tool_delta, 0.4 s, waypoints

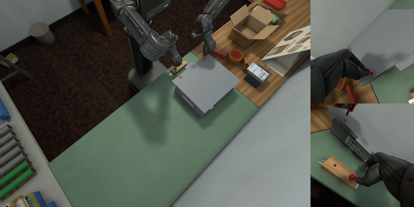R 143 863 616, 0 100 0, 67 0 -74, 10, tips 12 23 104, 13 55 105, 5 36 63, -8 34 55, -18 33 50. L 324 783 637, 0 100 0, -67 0 74, 0, tips 13 -30 105, 14 -42 105, 6 -38 53, -9 -36 47, -18 -35 42. Base. Camera 951, 0 94 35, 100 1 0

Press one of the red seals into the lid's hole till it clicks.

R499500505t500500500i500500500m500500500r500499500l500500500 L500499502500500500500t505480492i503516493m500500500r500501500l500500500 B500500500
